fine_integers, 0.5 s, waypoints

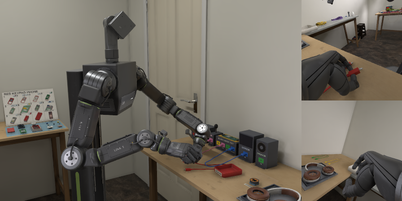R 483 -266 204, 62 24 -75, 76 -42 50, 17, tips 14 18 90, 14 60 92, 6 37 62, -8 34 55, -18 33 50. L 388 131 21, -50 -10 -86, -21 98 0, 1, tips 15 -28 90, 15 -47 92, 5 -37 53, -9 -35 47, -18 -34 43. Base. Camera 593 -1270 623, -26 95 -18, 96 26 -2
48325,-26610,20381,22924,15908,10327,1724,1351,1846,9029,1386,5989,9157,569,3671,6185,-824,3399,5529,-1793,3281,4986,38809,13059,2130,2737,-25905,691,142,1516,-2798,9009,1547,-4663,9179,518,-3738,5270,-872,-3521,4742,-1811,-3404,4303,0,0,0

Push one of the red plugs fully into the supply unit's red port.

48298,-26572,20441,22920,15909,10315,1788,1272,1772,9022,1375,5983,9159,570,3672,6195,-829,3338,5538,-1750,3270,4907,38841,13121,4228,2731,-25887,717,1,1633,-4140,8270,1855,-3266,8322,518,-3741,5262,-802,-3459,4793,-1756,-3312,4382,-5,-7,-3
